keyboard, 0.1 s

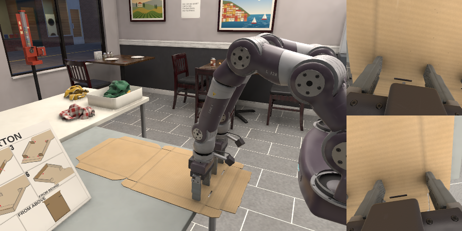R 171 549 867, -1 100 0, 47 0 88, 79. L 93 549 717, -1 100 1, 47 0 88, 80. Base. Camera 1344, 0 36 93, 100 1 0

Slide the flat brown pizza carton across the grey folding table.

R> d2 s1 L> d2 s1
